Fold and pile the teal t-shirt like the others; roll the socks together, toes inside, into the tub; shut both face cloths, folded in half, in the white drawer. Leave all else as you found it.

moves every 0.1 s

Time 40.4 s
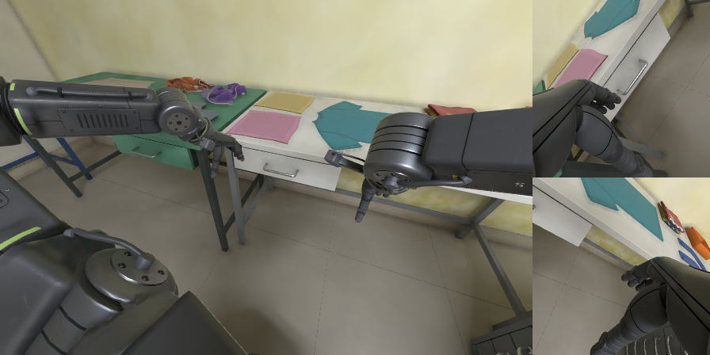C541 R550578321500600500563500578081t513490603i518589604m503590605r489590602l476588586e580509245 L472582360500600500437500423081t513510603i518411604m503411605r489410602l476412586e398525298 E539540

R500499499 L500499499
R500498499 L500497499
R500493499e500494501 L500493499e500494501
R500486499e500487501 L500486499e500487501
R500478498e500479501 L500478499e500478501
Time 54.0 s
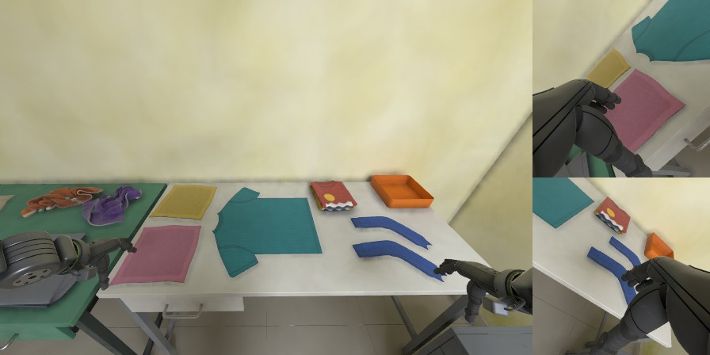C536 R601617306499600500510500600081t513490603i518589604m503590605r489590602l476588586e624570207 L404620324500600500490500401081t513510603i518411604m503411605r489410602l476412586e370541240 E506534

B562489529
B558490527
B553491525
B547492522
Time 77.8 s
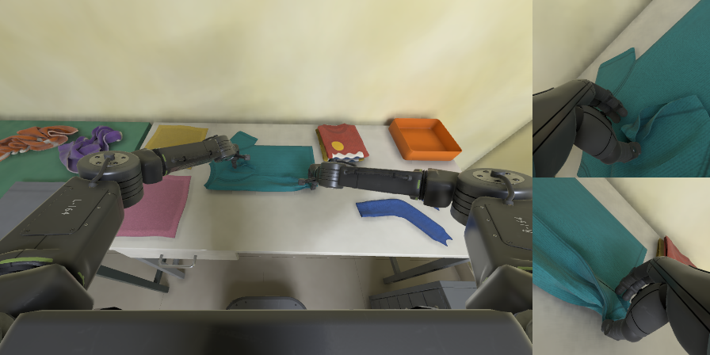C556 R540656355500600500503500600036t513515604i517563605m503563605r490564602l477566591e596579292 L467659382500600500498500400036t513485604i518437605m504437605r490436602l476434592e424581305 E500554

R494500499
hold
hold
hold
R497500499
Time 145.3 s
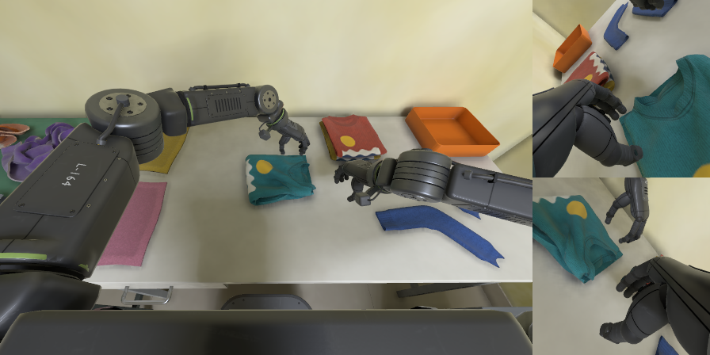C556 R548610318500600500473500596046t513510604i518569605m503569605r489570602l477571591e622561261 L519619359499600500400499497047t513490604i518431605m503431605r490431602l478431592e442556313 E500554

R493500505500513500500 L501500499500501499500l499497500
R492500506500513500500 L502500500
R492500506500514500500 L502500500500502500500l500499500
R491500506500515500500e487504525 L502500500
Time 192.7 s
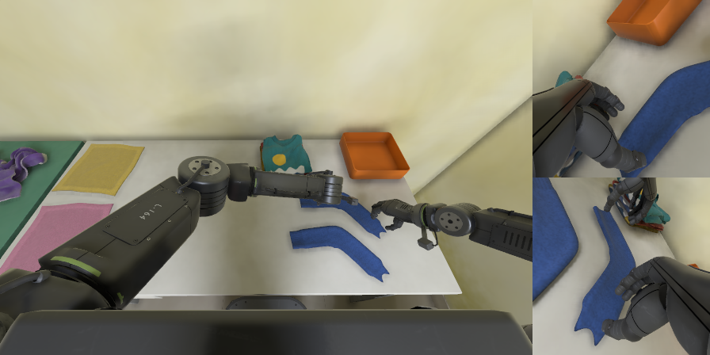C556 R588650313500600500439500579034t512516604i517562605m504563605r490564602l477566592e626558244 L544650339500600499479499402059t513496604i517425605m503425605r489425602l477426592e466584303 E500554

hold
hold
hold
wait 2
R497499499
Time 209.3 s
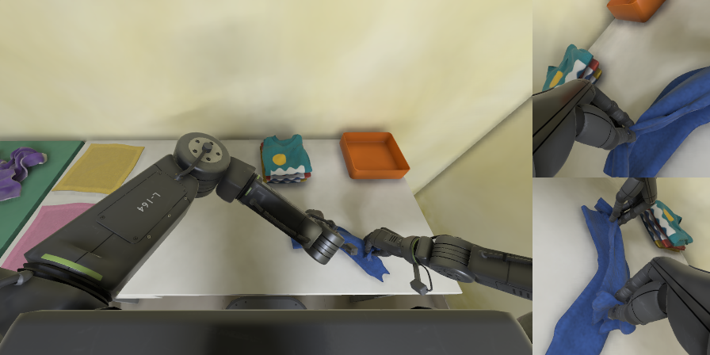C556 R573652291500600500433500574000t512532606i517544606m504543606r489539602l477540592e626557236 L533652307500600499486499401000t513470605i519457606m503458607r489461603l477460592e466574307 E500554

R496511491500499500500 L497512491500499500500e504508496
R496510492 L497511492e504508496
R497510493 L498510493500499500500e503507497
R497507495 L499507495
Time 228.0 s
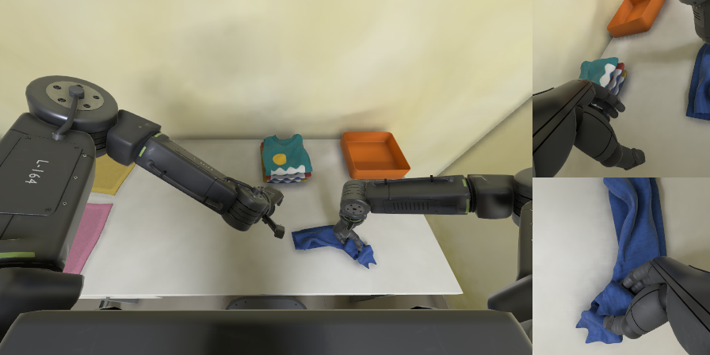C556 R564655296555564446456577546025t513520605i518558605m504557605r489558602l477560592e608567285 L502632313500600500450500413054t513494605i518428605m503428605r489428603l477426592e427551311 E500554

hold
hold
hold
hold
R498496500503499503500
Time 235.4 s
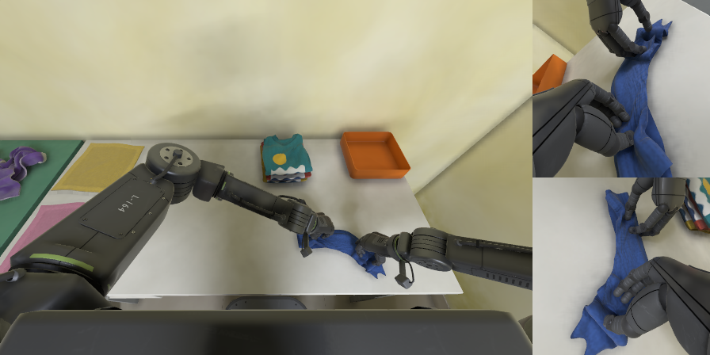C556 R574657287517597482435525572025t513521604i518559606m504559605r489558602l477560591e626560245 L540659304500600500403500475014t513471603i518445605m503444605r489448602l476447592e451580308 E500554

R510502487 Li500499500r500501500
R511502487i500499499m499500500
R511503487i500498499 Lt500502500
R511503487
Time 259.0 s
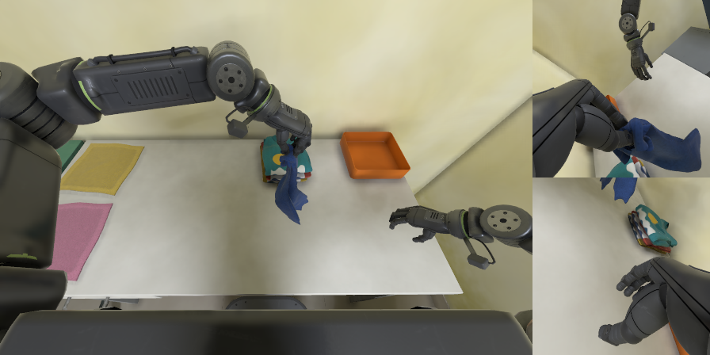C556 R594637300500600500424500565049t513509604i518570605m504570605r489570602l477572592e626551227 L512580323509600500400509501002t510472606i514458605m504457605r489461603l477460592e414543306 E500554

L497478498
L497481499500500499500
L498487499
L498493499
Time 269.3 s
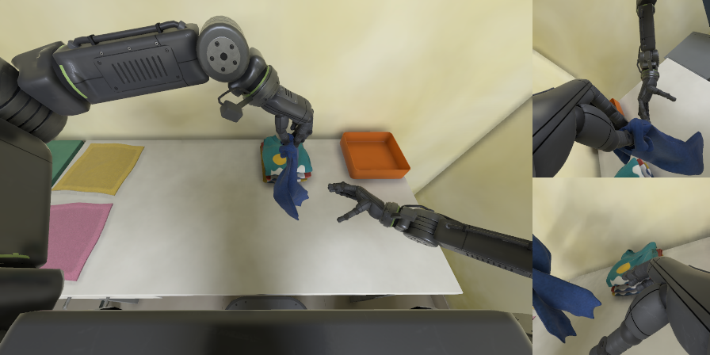C556 R546623316405531496496500600081t513487602i518591604m503591604r489591602l476588585e625569246 L512573322510599500401510501002t510472606i514458605m504457605r489461603l477460592e413540306 E500554

Rt499483489i500517489m500517489r501514491l499511492
Rt499488490i500515488r501514490l499512489
Rt501493493i500507493m500509492l498512488
Rt501497496i500505494m500505496r500508494
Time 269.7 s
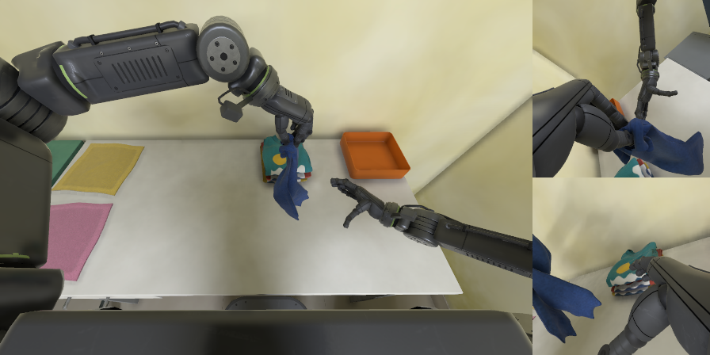C556 R546623316405531496496500600081t512470590i518608592m503609592r490607591l475602574e625569246 L512573322510599500401510501002t510472606i514458605m504457605r489461603l477460592e413540306 E500554

Rl499505494
R499499498500501500500t500501501i500496503m500498502r500497502l501497503
R497498496501504501500t500504504m500495504
R494497492501508501500m500495504l501497504
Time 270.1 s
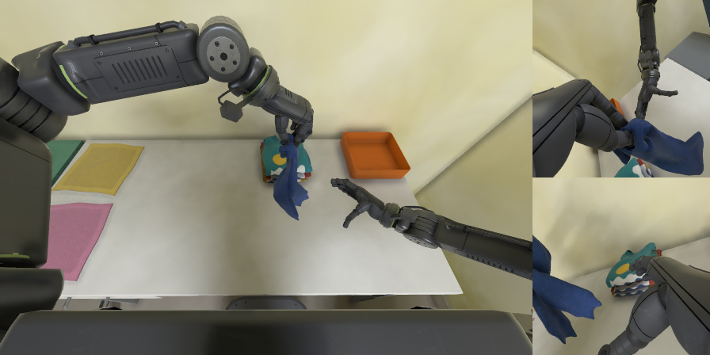C556 R546623316405531498498500600081t513471591i518606593m503608593r490607591l475602574e625569245 L512573322510599500401510501002t510472606i514458605m504457605r489461603l477460592e413540305 E500554

R492496489501511501500t500503503i500499500m501500500
R490495486500513501500t500504503i500497502m500499500
R488495485500515502500t500499499i500500501m500498502
R486496486500517502500t500501500i500500501m500499500
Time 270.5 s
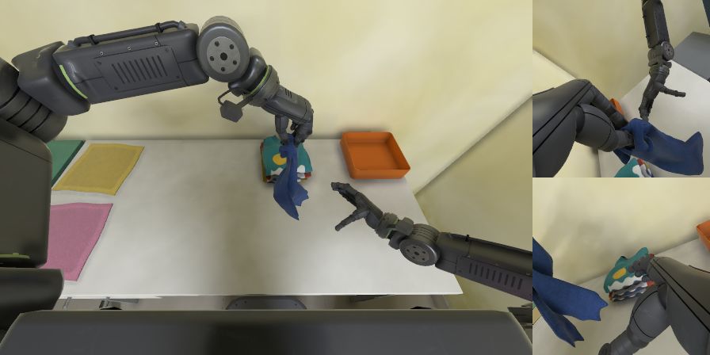C556 R542622312405528513514499599081t513474594i518603595m504605595r490605592l475601575e625569242 L512573322510599500401510501002t510472606i514458605m504457605r489461603l477460592e413540306 E500554

R483497488500519502500t500509504i500495502m500496502
R481499490500519502500t500501501i500500499m500499501
R479502494500516501500i500501499
R476504498500512501500
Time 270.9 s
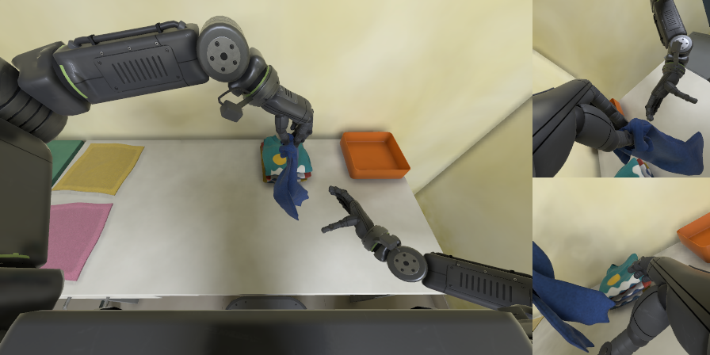C556 R537621310408526531532500595081t513477596i518602595m504604596r490605592l475601575e623575239 L512573322510599500401510501002t510472606i514458605m504457605r489461603l477460592e413540306 E500554

R474506503500507500500
R471506506
R471507509
R471508510
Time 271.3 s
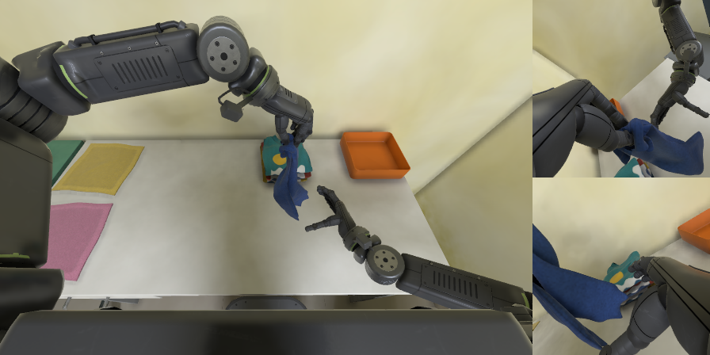C556 R528623313410526536538500593081t513475595i518604595m504604596r490605592l475601575e619588239 L512573322510599500401510501002t510472606i514458605m504457605r489461603l477460592e413540306 E500554

R473508511
R475507510
R482504507
hold
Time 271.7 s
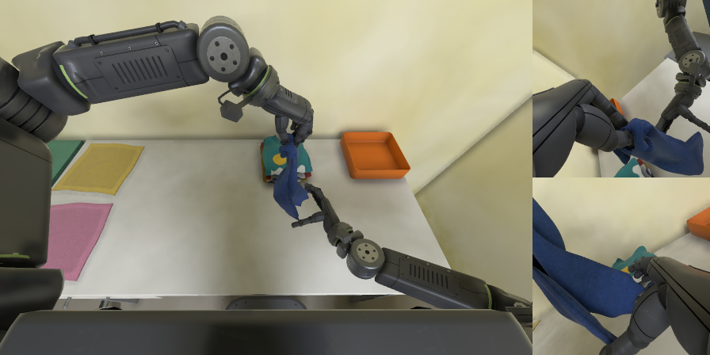C556 R520626316410526536537500593081t513475595i518604595m504604596r490605592l475601575e613597243 L512573322510599500401510501002t510472606i514458605m504457605r489461603l477460592e413540306 E500554

hold
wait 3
Rt500502502i500498502m500498502r500498502l501498502
Rt500505504i500495504m500495504r500495504l501495504
Rt500505503i500494504m500495504l501495504
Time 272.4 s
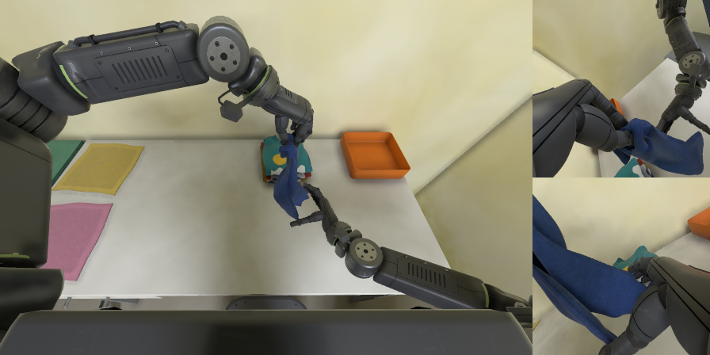C556 R520626316410526536537500593081t513476596i518602596m504602598r490603594l476599577e612597243 L512573322510599500401510501002t510472606i514458605m504457605r489461603l477460592e413540306 E500554

R500500498i500493505m500494504r499495504l500496504
Ri500493504m500494504r499494503l500496504
Ri500493504m500494504r500494503l500494505
Rt500502501i500492504m500494503r500494503l500496503
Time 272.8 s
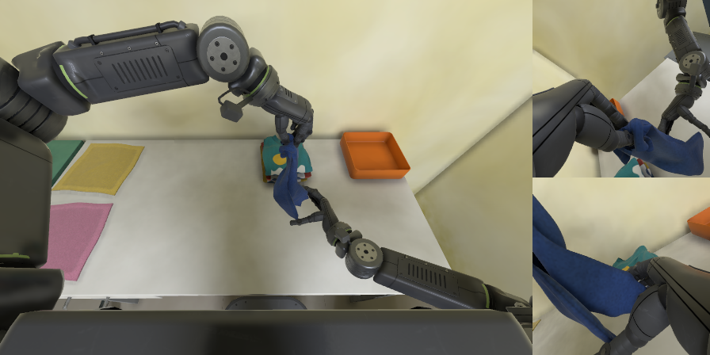C556 R520626316410526536537500593081t513480598i517594602m504595603r489596598l476593582e612597243 L512573322510599500401510501002t510472606i514458605m504457605r489461603l477460592e413540306 E500554

Rt500503502i500494503m500493502l500495504
Rt500504502i500494502m500493501r500496502l500495503
Rt500504502i500495501r500496502
R499499499t500504503i500496501m500495501r500496502
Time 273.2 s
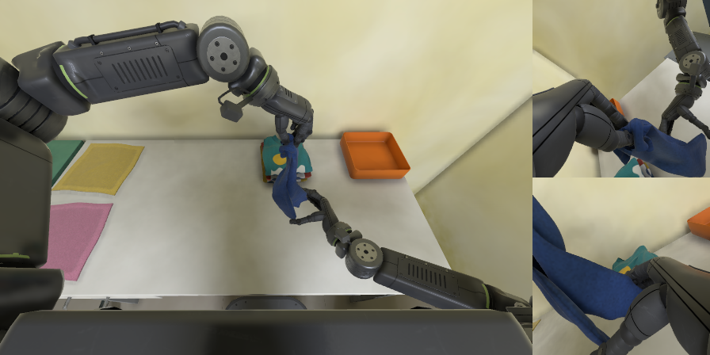C556 R520626316410526536537500593081t513484600i517586605m504587605r490591601l476587586e613597243 L512573322510599500401510501002t510472606i514458605m504457605r489461603l477460592e413540306 E500554

Rt500504502i500494500m500495500r500497501
Rt500505502i500494500m500495500r500494500
Rt500506502m500496500r500495500
Ri500495500m500495500r500495500
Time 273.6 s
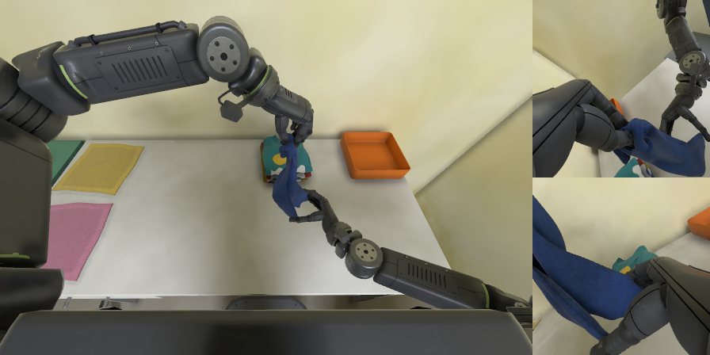C556 R520626316410526536537500593078t513490603i517579605m504582605r490585602l476586586e612597243 L512573322510599500401510501002t510472606i514458605m504457605r489461603l477460592e413540306 E500554

Ri500494500m500495500r500494500
Rt500507501i500494500m500495500l500504498
Rt500508501i500495500m500495500r500495500
Ri500495500m500495500r500495500
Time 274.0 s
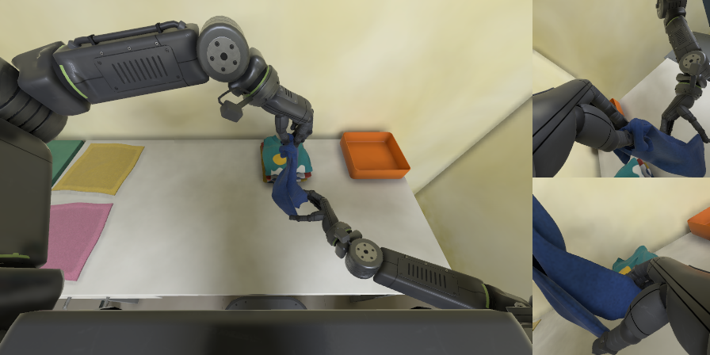C556 R520626316410526536537500593065t513496604i517573605m504576605r490579602l476589585e612597243 L512573322510599500401510501002t510472606i514458605m504457605r489461603l477460592e413540306 E500554

Rt500505500i500495500m500495500r500495500
Rt500505500i500495500m500495500r500495500
Ri500495500m500495500r500495500
Rt500505500i500495500m500495500r500495500
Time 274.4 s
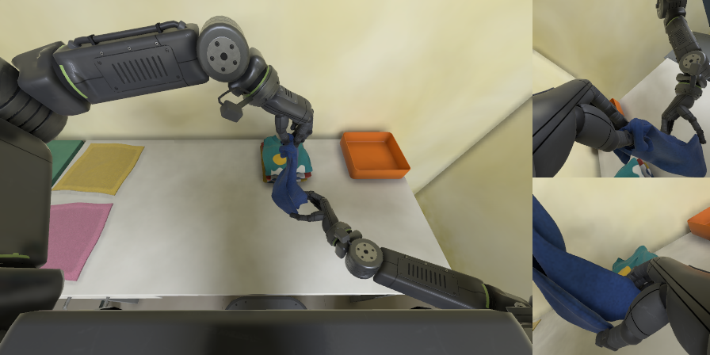C556 R520626316410526536537500593053t513502605i517567605m504570605r490573602l476590584e612597243 L512573322510599500401510501002t510472606i514458605m504457605r489461603l477460592e413540306 E500554

Rt500505500i500495500m500495500r500495500
Ri500495500m500495500r500495500
Rt500504500i500495500m500495500r500495500
Rt500504500i500495500m500495500r500495500
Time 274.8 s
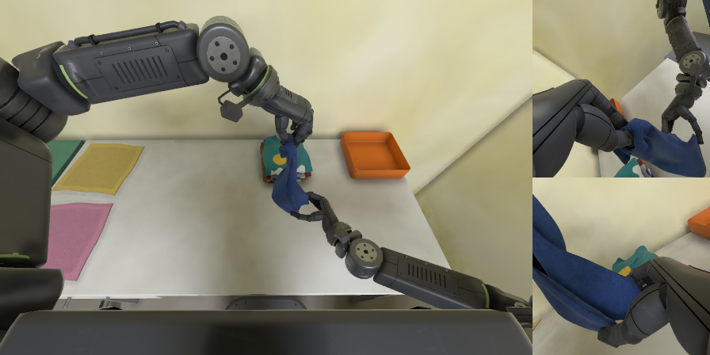C556 R520626316410526536537500593043t513507605i517561605m504564605r490567602l476590584e612597243 L512573322510599500401510501002t510472606i514458605m504457605r489461603l477460592e413540306 E500554

Rt500504500i500495500m499495500r500495500
Rt500504500i500495500m499495500r500495500
Rt500504500i500495500m500495500r500495500
Rt500504500i500495500m500495500r500495500
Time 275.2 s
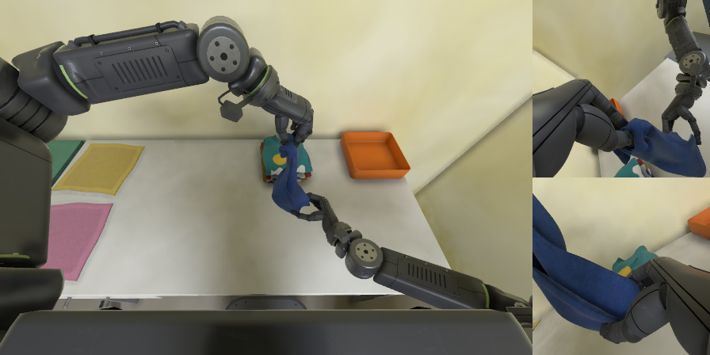C556 R520626316410526536537500593033t513511605i517556605m503559605r490562602l476590584e612597243 L512573322510599500401510501002t510472606i514458605m504457605r489461603l477460592e413540306 E500554

Rt500504500i500495500m500495500r500495500
Rt500504500i500495500m500495500r500495500
Rt500504500i500495500m500495500r500495500
Rt500504500i500495500m500495500r500495500
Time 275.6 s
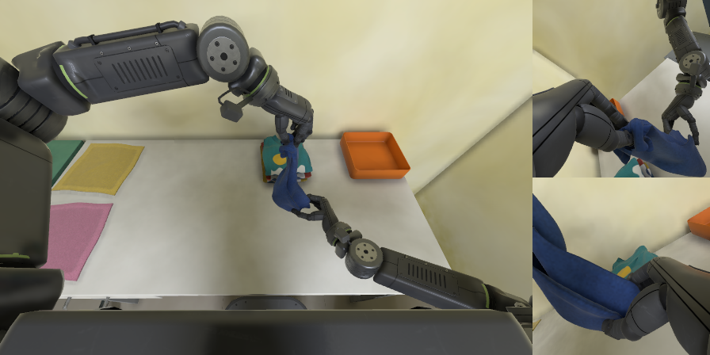C556 R520626316410526536537500593022t513516605i517549605m503552605r490555602l476590584e612597243 L512573322510599500401510501002t510472606i514458605m504457605r489461603l477460592e413540306 E500554

Rt500505500i500495500m500495500r500495500
Rt500505500i500495500m500494500r500495500
Rt500505500i500494500m500494500r500495500
Rt500505500i501494499m500494500r500495500
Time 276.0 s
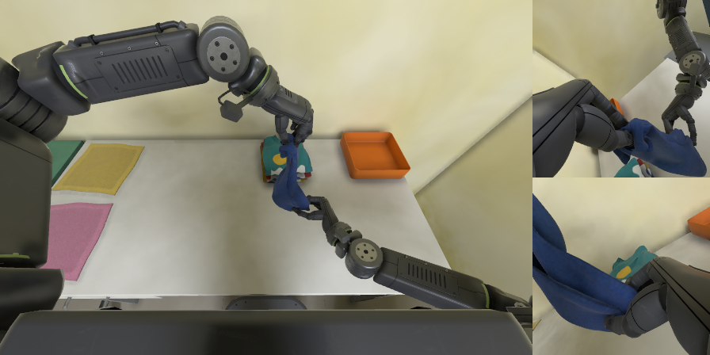C556 R520626316410526536537500593011t513521605i517544606m503545606r490549602l476590584e612597243 L512573322510599500401510501002t510472606i514458605m504457605r489461603l477460592e413540306 E500554

Rt500505500i500494499m500494500r500495500
Rt500504500m500494500r500495500
Rt500505500r500495500
Rt500506500i500499500r500495500
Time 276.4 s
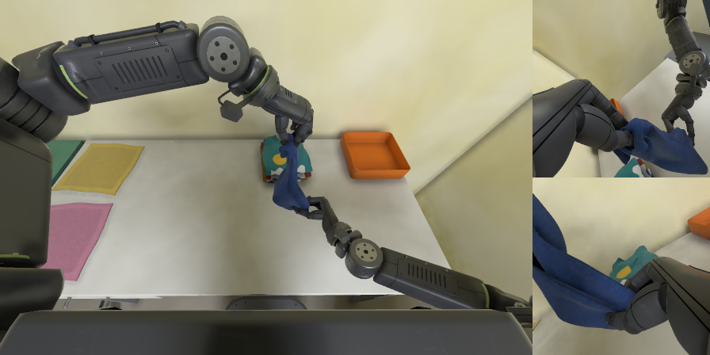C556 R520626316410526536537500593001t513525605i517540604m503539606r490543602l476590584e612597243 L512573322510599500401510501002t510472606i514458605m504457605r489461603l477460592e413540306 E500554

Rt500506500r500495500
Rt500507499m500499499
R499500498t500509499
Rt500506499i500498500l500498501
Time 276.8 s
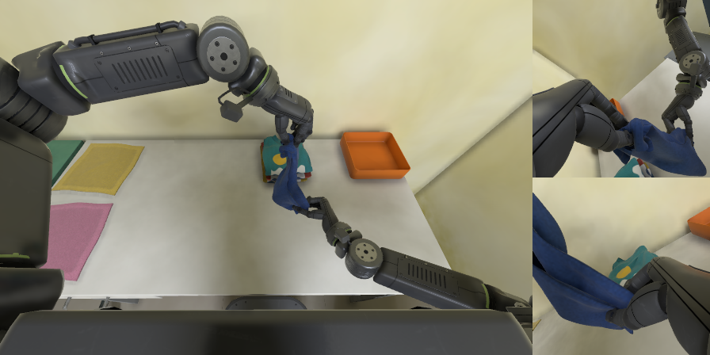C556 R520626316410526536537500593000t513527606i518541605m503540606r490539602l476590584e612597243 L512573322510599500401510501002t510472606i514458605m504457605r489461603l477460592e413540306 E500554

R499500497t500511497i499495498m501496498
Rt501518493i499491496m501494497
R499499497t502523491i498489495m501493496l500501499
hold
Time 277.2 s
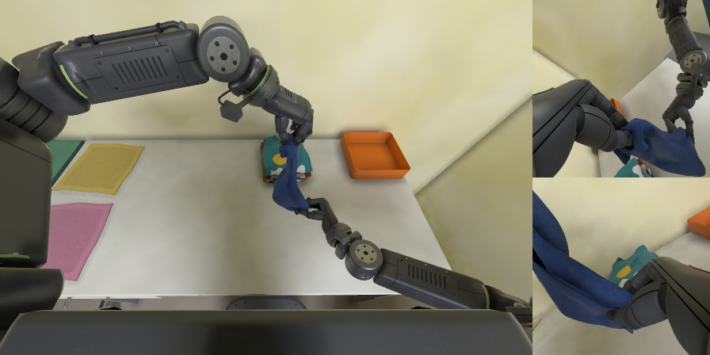C556 R520626315410526536537500593000t512529605i520538604m502539606r490538602l476588585e612597243 L512573322510599500401510501002t510472606i514458605m504457605r489461603l477460592e413540306 E500554

R499499498
R499499498i496493497
Rl500501500
R499500498
R499500498
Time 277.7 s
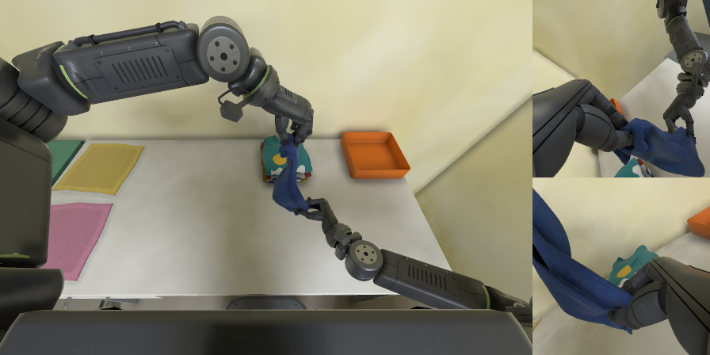C556 R520626315410526536537500593000t512530605i521538604m502539606r490538602l476590584e612597242 L512573322510599500401510501002t510472606i514458605m504457605r489461603l477460592e413540306 E500554

R499500497l500498501
hold
hold
Rl500501499
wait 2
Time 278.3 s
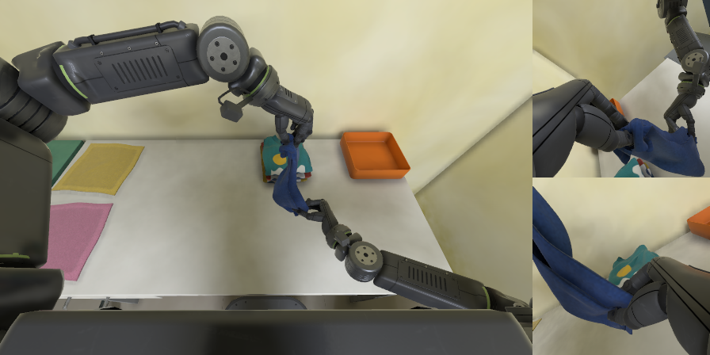C556 R520626314410526536537500593000t512530605i521538604m502539606r490538602l476589584e612597242 L512573322510599500401510501002t510472606i514458605m504457605r489461603l477460592e413540306 E500554

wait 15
Rl499497502
Rl498493504
hold
Rl498493503
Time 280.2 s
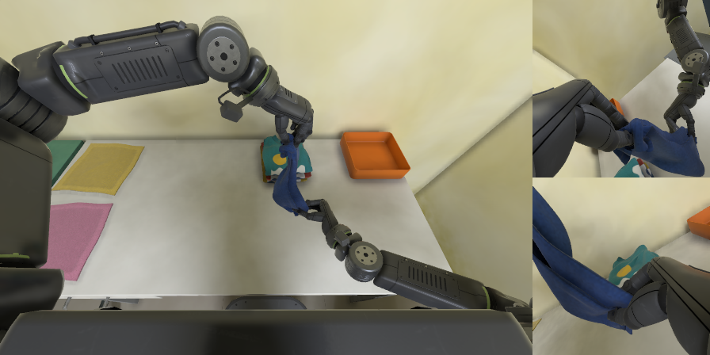C556 R520626314410526536537500593000t512530605i521538604m502539606r490538602l474583588e612597242 L512573322510599500401510501002t510472606i514458605m504457605r489461603l477460592e413540306 E500554

Rl498493503
Rl498493503
Rl498493502
Rl499493502
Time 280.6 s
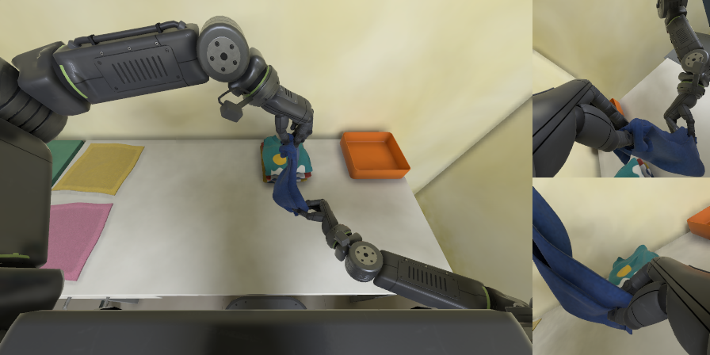C556 R520626314410526536537500593000t512530605i521538604m502539606r490538602l472575591e612597242 L512573322510599500401510501002t510472606i514458605m504457605r489461603l477460592e413540306 E500554

Rl499493502
Rl499493501
Rl500493501
Rl500493501
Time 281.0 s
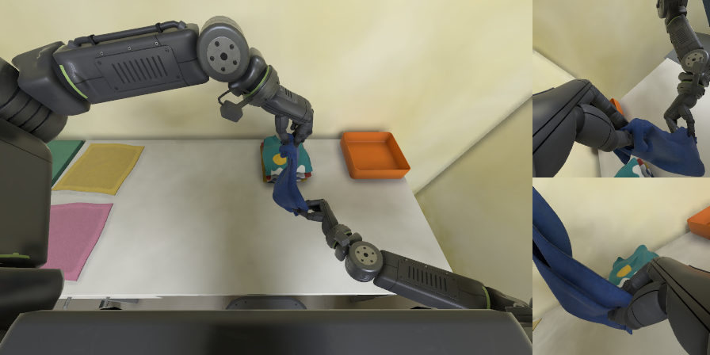C556 R520626314410526536537500593000t512530605i521538604m502539606r490538602l471566593e612597242 L512573322510599500401510501002t510472606i514458605m504457605r489461603l477460592e413540306 E500554

Rl501493500
Rl501493500
Rl502493500
R500500501504496497500l502494500 L496501499
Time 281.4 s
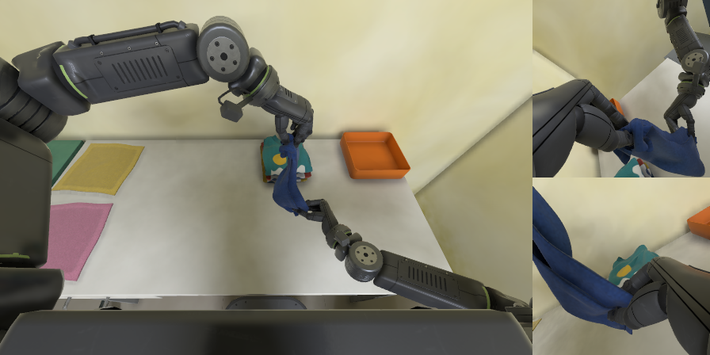C556 R520626314410526536537500593000t512530605i521538604m502539606r490538602l472558593e612597242 L512573322510599500401510501002t510472606i514458605m504457605r489461603l477460592e413540306 E500554

R500500502508491495500l503494499 L494502500
R501501503511488492500l503494499 L491503500
R501501503512487492500l503494499 L490503499
R501501503513487491500l503494499 L490504499
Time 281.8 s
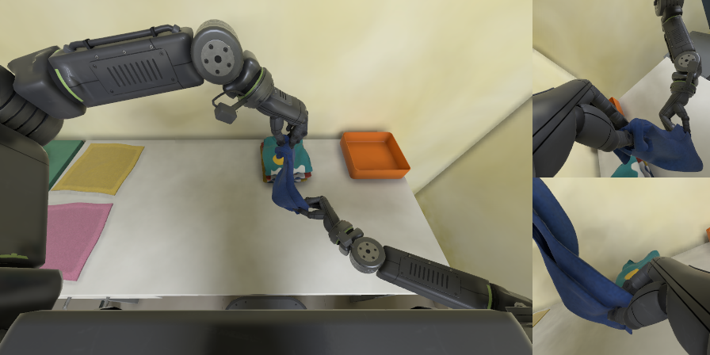C556 R520626315409529528525486596000t512530605i521538604m502539606r490538602l476550592e613596243 L509575323510599500401510501002t510472606i514458605m504457605r489461603l477460592e411541305 E500554

R500502503513487491500l503494498 L490504498
R500502503513487491500l502495498 L490504498500499500500
R500502503513487491500 L490504498
R501502503513487490500 L490505498
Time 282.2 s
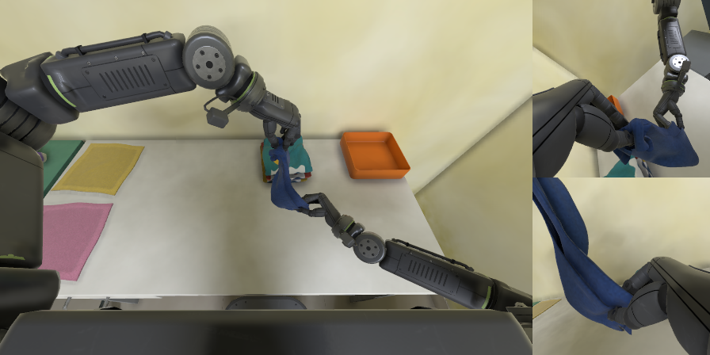C556 R520627317408535519508470595000t512530605i521538604m502539606r490538602l478545590e613596243 L506576322510599500401510500002t510472606i514458605m504457605r489461603l477460592e408542304 E500554

R501501502513487490500 L490506498
R501501503513487490500 L490506497
R500501502514487491500 L490506497500499499500
R500501502514487491500 L490506497
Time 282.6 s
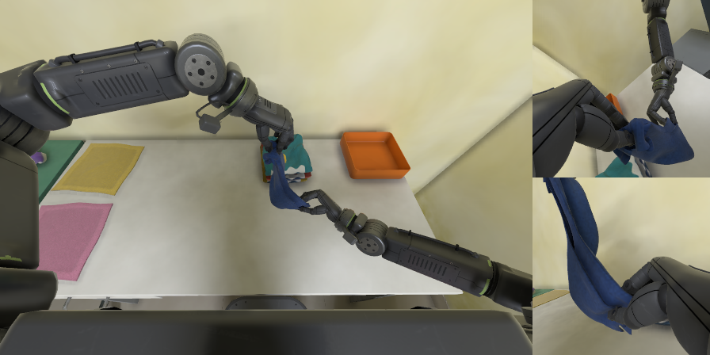C556 R520628317410543512491456589000t512530605i521538604m502539606r490538602l478545590e615592250 L503578322511599500401511499002t510472606i514458605m504457605r489461603l477460592e405544302 E500554

R500501502514488491500 L490506496
R500501502514488490500 L490506496500499500500
R500501502514488490500 L491506496500498500500
R500501502514488490500 L491507496
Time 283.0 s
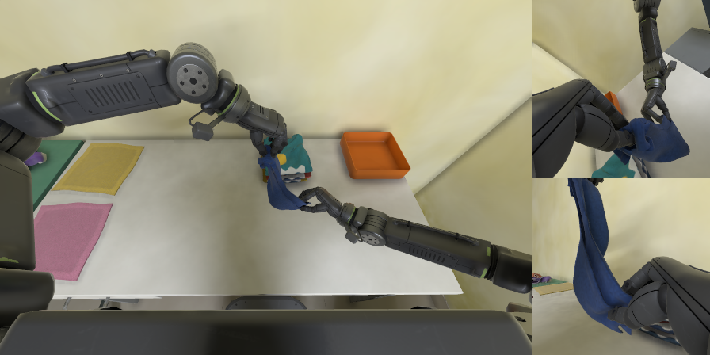C556 R521629318414551507474444579000t512530605i521538604m502539606r490538602l478545590e616587256 L500580321511599500401511498002t510472606i514458605m504457605r489461603l477460592e402545300 E500554

R500501502514488490500 L490507496
R500501502514488491500 L490508496501499499500
R500501502514488491500 L490508495501498499500e489500492
R500501502514488491500 L490508494e489501492
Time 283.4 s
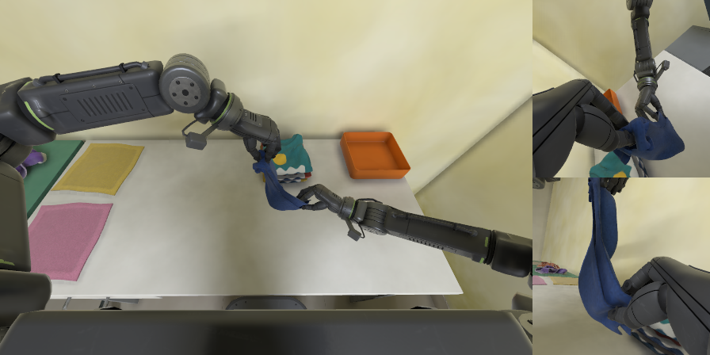C556 R521630319419559505458437565000t512531605i521538604m502539606r490538602l478545590e616584262 L497583320512599501401512496002t510472606i514458605m504457605r489461603l477460592e399547298 E500554

R500501502514488490500 L489509494500498500500
R500501502514488490500 L489510494500498500500
R500501502515489490500 L489511493500498499500
R499501501515489491500 L489511493500498499500
